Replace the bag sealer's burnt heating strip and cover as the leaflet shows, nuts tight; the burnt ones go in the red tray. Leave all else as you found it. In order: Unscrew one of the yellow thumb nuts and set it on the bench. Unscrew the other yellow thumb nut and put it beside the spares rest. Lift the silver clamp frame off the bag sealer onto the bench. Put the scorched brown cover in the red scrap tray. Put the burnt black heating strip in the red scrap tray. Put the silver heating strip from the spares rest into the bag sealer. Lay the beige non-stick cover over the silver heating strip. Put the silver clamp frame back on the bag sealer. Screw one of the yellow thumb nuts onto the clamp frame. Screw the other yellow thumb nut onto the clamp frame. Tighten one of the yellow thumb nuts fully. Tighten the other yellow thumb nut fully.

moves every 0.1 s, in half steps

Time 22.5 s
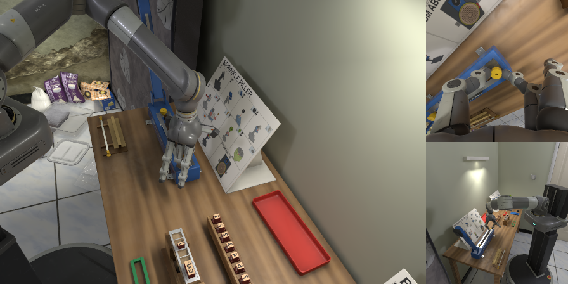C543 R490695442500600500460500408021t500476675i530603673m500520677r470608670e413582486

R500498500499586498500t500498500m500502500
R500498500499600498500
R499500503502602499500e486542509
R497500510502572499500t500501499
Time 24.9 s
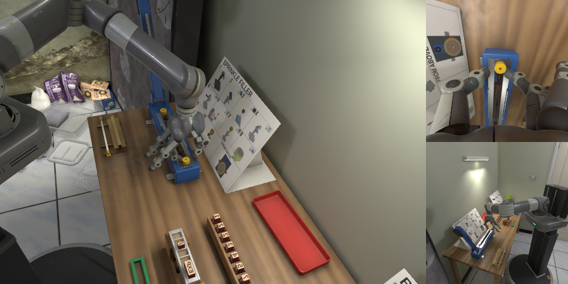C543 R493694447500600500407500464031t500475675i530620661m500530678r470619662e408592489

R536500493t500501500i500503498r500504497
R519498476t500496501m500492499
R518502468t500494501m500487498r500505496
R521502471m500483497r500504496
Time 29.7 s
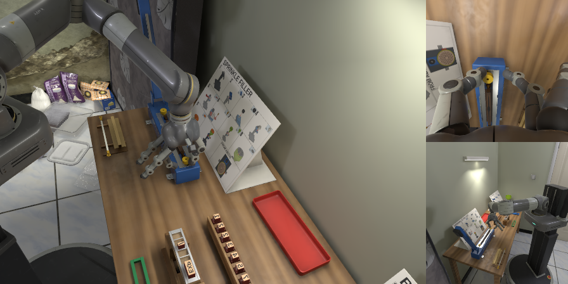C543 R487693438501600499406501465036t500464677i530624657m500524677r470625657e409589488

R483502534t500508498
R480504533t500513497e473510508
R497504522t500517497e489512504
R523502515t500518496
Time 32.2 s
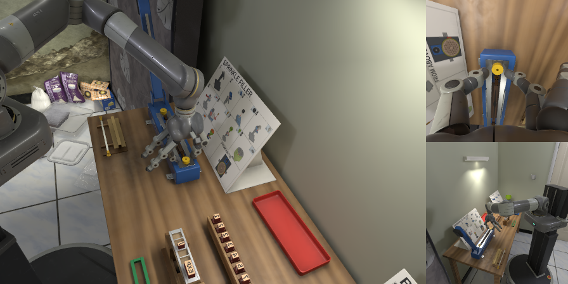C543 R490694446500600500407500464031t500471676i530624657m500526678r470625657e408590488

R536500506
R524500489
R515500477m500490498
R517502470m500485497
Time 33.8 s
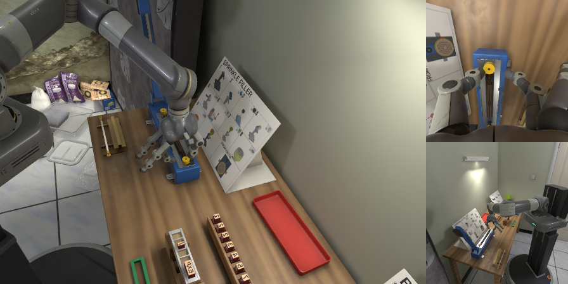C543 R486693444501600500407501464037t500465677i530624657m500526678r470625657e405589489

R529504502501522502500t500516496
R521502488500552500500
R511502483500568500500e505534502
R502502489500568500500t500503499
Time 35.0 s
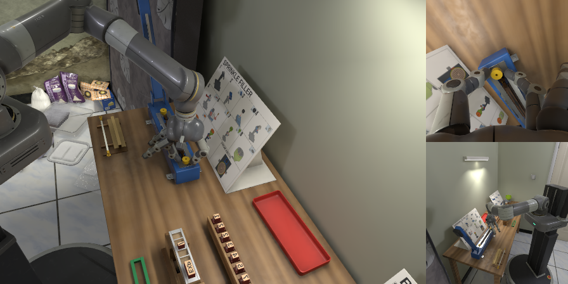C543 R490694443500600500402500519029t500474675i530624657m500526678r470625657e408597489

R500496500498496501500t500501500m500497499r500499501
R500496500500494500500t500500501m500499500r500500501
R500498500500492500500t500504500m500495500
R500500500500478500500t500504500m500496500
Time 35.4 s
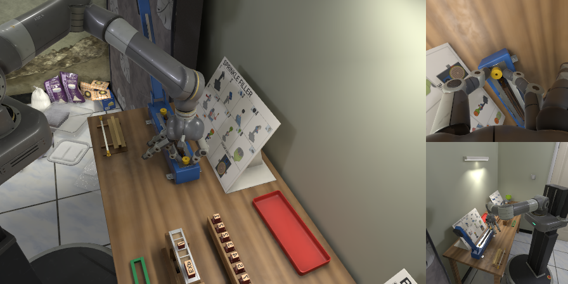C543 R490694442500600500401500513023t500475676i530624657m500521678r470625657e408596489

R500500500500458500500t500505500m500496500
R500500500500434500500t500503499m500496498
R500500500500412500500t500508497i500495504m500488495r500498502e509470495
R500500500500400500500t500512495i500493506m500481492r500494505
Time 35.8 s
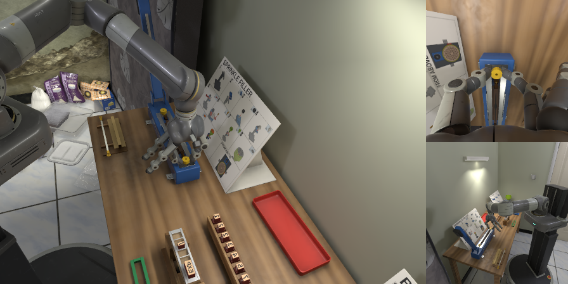C543 R490694442500600500409500458019t500477676i530622659m500519677r470623659e409591488

R499500498500398500500t500513495i500493506m500480492r500490508
R501500497500402500500i500492506r500491507
R502498499498410501500i500492506r500492506
R500498500498432501500i500492506r500492505e506478494
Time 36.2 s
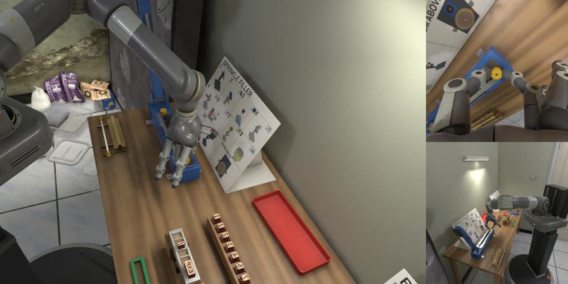C543 R490694442500600500459500409018t500477675i530613666m500519677r470613667e413581485

R499496498500466500500i500492505r500492505
R499494498i500492505r500493505
R500490500i500492505r500492504
R500488500i500492505r500495503
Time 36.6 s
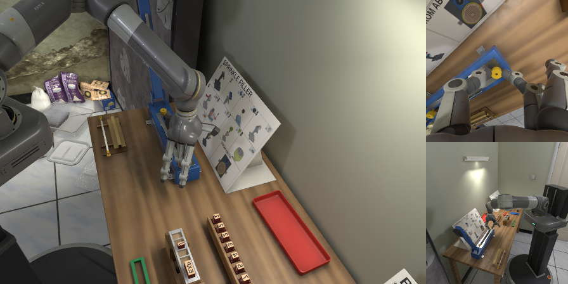C543 R490694442500600500468500405019t500477676i530604672m500519678r470603673e413580485

Rr500499500
Ri500497502r500497501
hold
hold
R499496498500502500500t500508497m500488495r500499500
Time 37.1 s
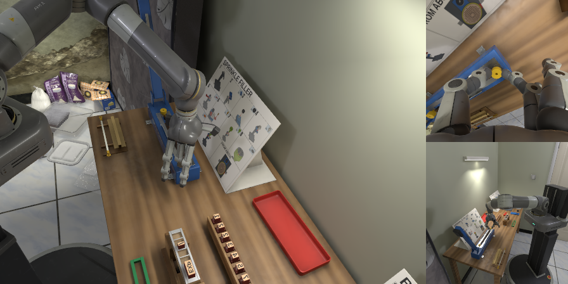C543 R490693442500600500467500406019t500477676i530600675m500519678r470599675e413580485

R499498498500506500500t500501499m500498499r500502499
R499500498500520500500t500499500m500501500r500503499
R500502500500538500500t500498500m500503500
R498502501500566500500t500497500m500504500
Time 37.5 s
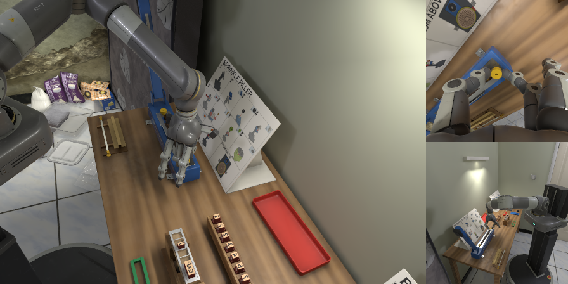C543 R490694442500600500452500412022t500475676i530600675m500521678r470601673e413582486

R498502501500590500500t500496500
R498502501500600500500e483546512
R498502501500600500500t500499500i500508495m500503500r500507495
R498502501500598500500i500516489r500514491
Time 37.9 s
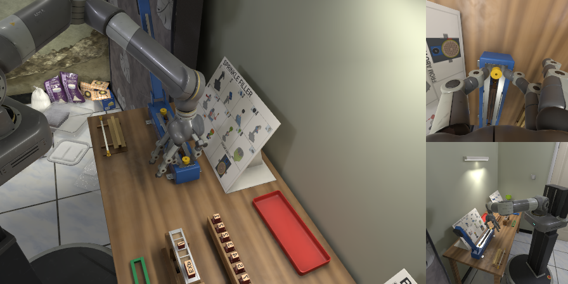C543 R490694442500600500406500466029t500472676i530601674m500524678r470602673e410591488

R501500502500598500500i500517488r500516490
R501500502500576500500i500516488r500515489
R500500500500534500500i500511491r500510492e494520502
Ri500507494r500507494
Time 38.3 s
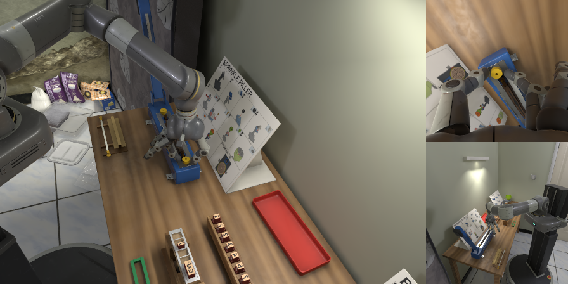C543 R490694443500600500402500519031t500472676i530620661m500526678r470620661e408597489

R500500500500500500500i500504497
Ri500502498
Rr500501499
R500500500500498500500t500508500m500492500r500501499
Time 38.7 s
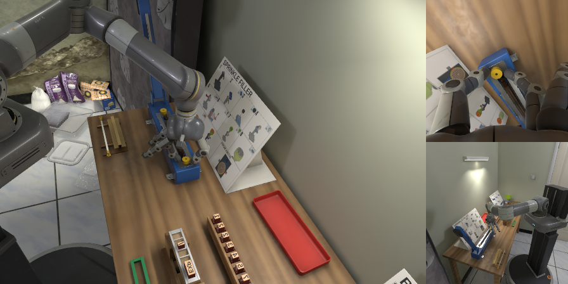C543 R490694443500600500402500519031t500472676i530622659m500526678r470624658e407597489

R499500498500496500500t500502499m500497499
R499498498500494500500t500506498i500502498m500491497r500497503
R500500500500492500500t500499500i500505495m500495500r500501500
R500500500500482500500m500501501
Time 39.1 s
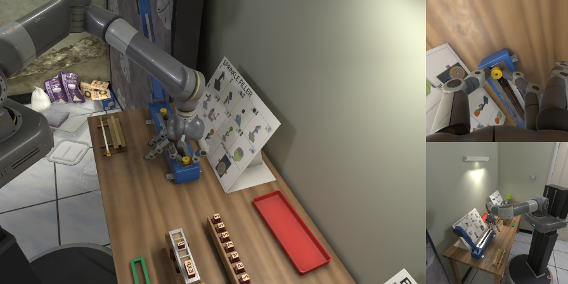C543 R490694443500600500401500515022t500475675i530619662m500520677r470623658e408597489

R500498500500462500500t500504499i500505496m500495499r500499500
R501500497500438500500t500510497i500501499m500487495r500495504
R501500497500416500500t500513495i500496503m500481492r500492507
R499500498500402500500t500512496i500492506r500492506e512460491
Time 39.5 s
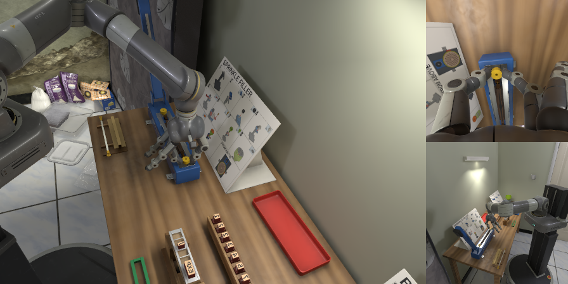C543 R490694442500600500405500470019t500477675i530617663m500519677r470616664e410591488

R499498498500398500500t500512496i500493505m500481493r500494504
R502498499500400500500i500496503m500482493r500495504e515460488
R502498499500410500500r500493504
R500498500500426500500i500501499r500493505
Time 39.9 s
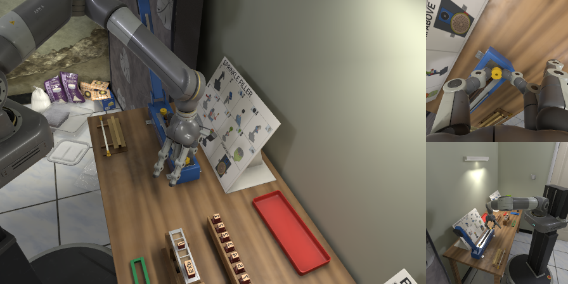C543 R490694442500600500451500413018t500477675i530608671m500519677r470610669e413582485

R500496500500460500500
R500494500500488500500r500495503
R500492500i500497502r500501499
R499490498i500495503r500503498
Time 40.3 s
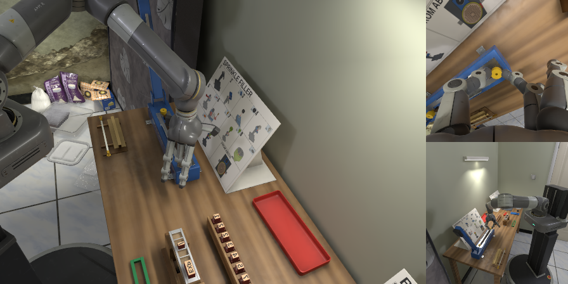C543 R490694442500600500468500405019t500477675i530608670m500519677r470603673e413579484

R499490498r500501499
hold
hold
R500494500500502500500t500509497i500499500m500488495
R500498500500506500500t500503499i500501500m500496499r500501500e497506503
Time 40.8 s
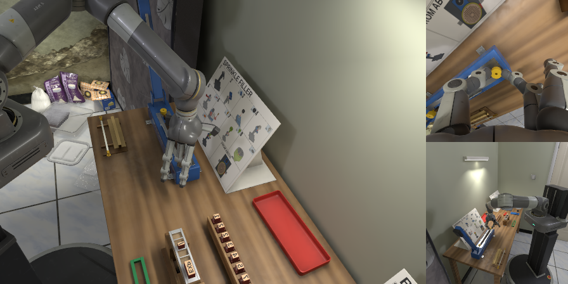C543 R490693442500600500467500406019t500476675i530603673m500519677r470604673e413579484

R500500500500520500500t500499500i500501500m500501500r500502499e494516506
R500502500500538500500t500498500m500502500
R500502500502568499500t500496500m500503500
R498502501502592499500i500499500
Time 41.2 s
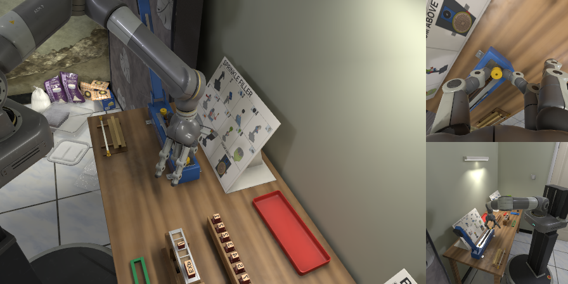C543 R490694442500600500439500420024t500474676i530604673m500522678r470605672e412583486

R498502501500600500500m500502500e483546512
R498500501498602501500t500499500i500507495m500503500r500506496
R498500501500602500500i500512492r500512492
R501502502500600500500i500520486r500512491
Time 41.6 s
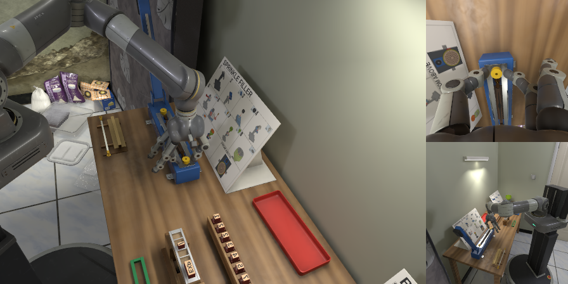C543 R490694443500600500401500486029t500472676i530603673m500524678r470610669e409593488

R500502500500572500500i500516489m500502500r500511491
R500500500500530500500i500512491r500509492
R500498500500506500500
R500500500i500506495r500505496
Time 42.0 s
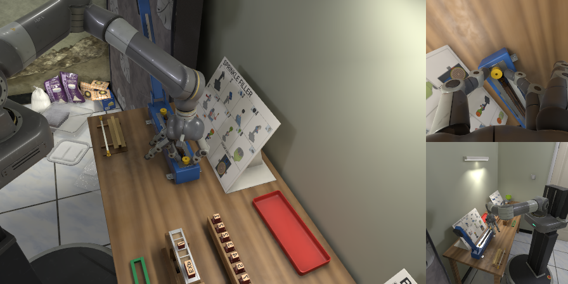C543 R490694443500600500402500519031t500472676i530618663m500526678r470622659e408596489

Rt500501500i500507494
Rt500509500m500491500
R500500500500496500500t500502499m500497499
R500500500500494500500t500506498i500499501m500490497r500495504
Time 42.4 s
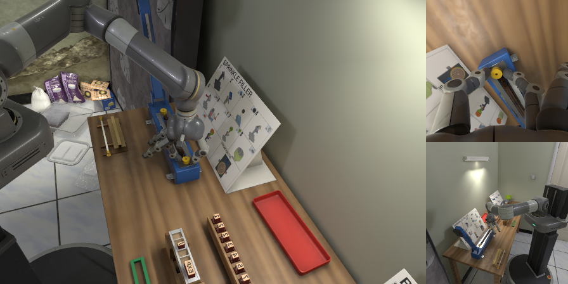C543 R490694443500600500402500518023t500475676i530624658m500522678r470625657e408596489

R500500500500492500500t500499500i500501499m500495500r500499500
R499498498500478500500m500501500r500501499e502498499
R499498498500460500500t500505499i500499501m500494498r500500501
R502500499500436500500t500511496i500495504m500486494r500495504
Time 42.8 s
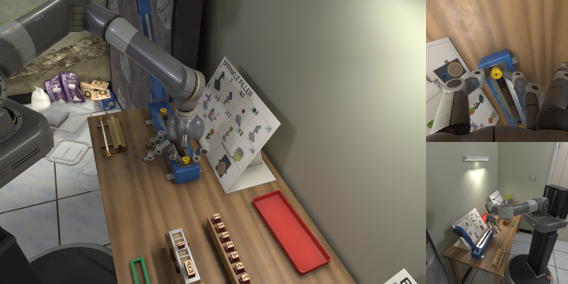C543 R490694442500600500400500500023t500475676i530624658m500521677r470625657e408595489

R500500500500414500500t500514495i500491507m500482493r500493506
R500500500500402500500i500491507r500489508
R499498498500398500500t500512496i500492506m500483494r500493505e512462491
R499498498500400500500i500492505r500496503
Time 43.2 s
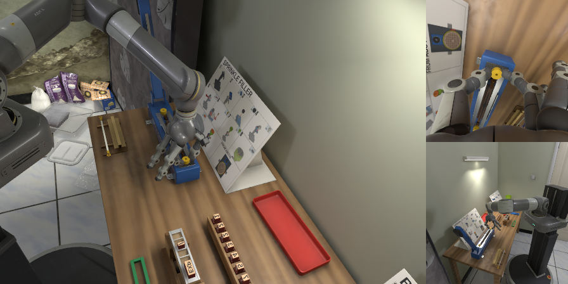C543 R490694442500600500425500434019t500477675i530614666m500519677r470609669e411586487

R500498500500410500500i500492505
R500498500500430500500i500492505r500501499
R499496498500462500500i500492505
R499494498i500492505
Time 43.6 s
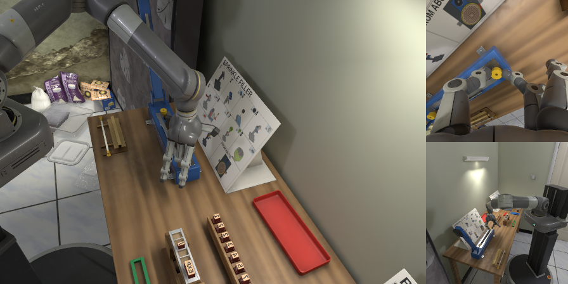C543 R490694442500600500468500405019t500477675i530605672m500519677r470606672e413580485

R500492500
R500490500
R500490500t500514495m500482493
hold
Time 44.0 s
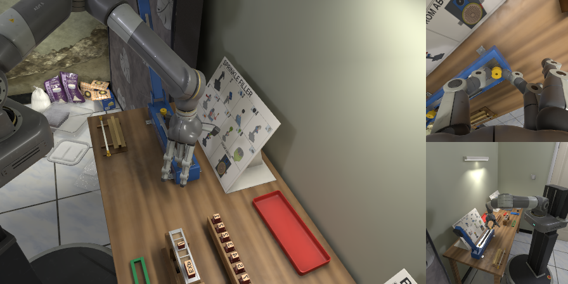C543 R490693442500600500468500405019t500477675i530599675m500519678r470603674e413579485

R499492498
hold
Rt500509497m500487495r500503498
R499496498500502500500t500502499m500497499r500501499
R499500498500508500500t500499500m500501500r500501500
R499502498500524500500t500498500m500503500
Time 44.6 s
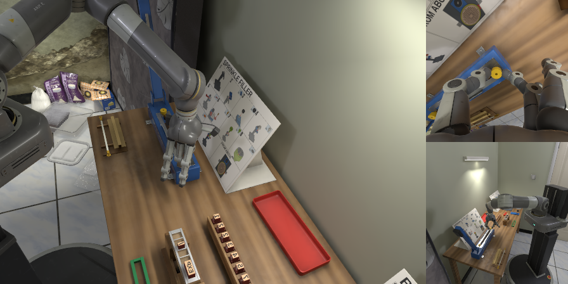C543 R490693442500600500462500407022t500475676i530599675m500520678r470601675e413580485

R498504501500544500500t500497500m500504500
R498502501500572500500e487536511
R500502500500594500500t500498500i500503498m500503500r500502499
R499502503500602500500i500511494m500502500r500509494
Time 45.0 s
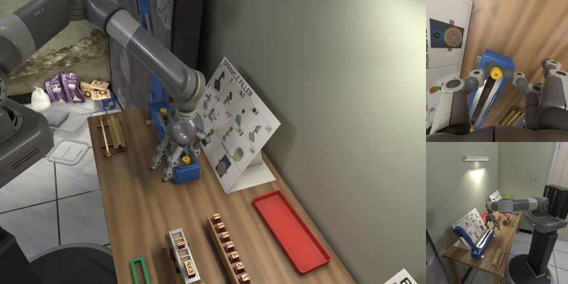C543 R490694442500600500417500444028t500473676i530600674m500524678r470604673e411587487

R499500503500602500500i500515491m500502500r500513491
R500500500500600500500i500518487r500513491e484546510
R500500500500596500500i500513490r500509493
R501500502500564500500m500501500r500505496
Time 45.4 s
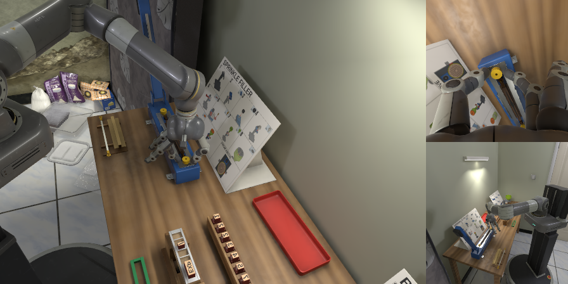C543 R490694443500600500401500514030t500472676i530617664m500525678r470616664e408596489

R500500500500524500500i500508493r500508493
Rr500508493
R500500500i500504496
Rt500503500m500498500
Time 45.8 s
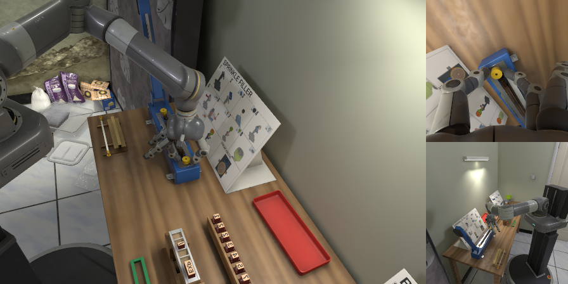C543 R490694443500600500402500519030t500472676i530620661m500526678r470624657e408597489

Rt500505500m500489500
R500500500500496500500
R500500500500494500500t500505500m500495500
R500500500500490500500t500502499m500498498
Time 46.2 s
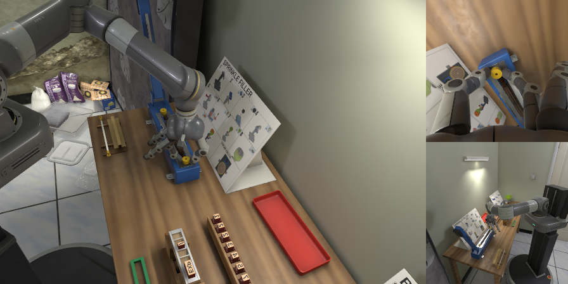C543 R490694443500600500401500516021t500476676i530620661m500520679r470625657e408597489

R500500500500476500500t500507497i500502498m500490495r500496504
R500500500500456500500t500512495i500498501m500482492r500493506
R499500498502430499500t500513495i500494504m500480492r500493506e509472495
R499498498502410499500i500494505r500492506
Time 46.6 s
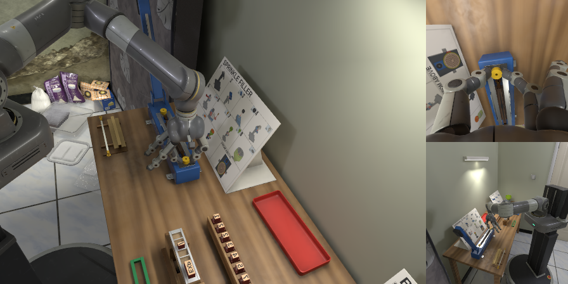C543 R490694442500600500404500474019t500477675i530612667m500519677r470618662e409593488

R499498498500400500500i500496503r500492506
R499500498498398501500i500498501r500492506e512460491
R502500499500402500500i500498501r500492505
R502500499500412500500i500497502r500492505
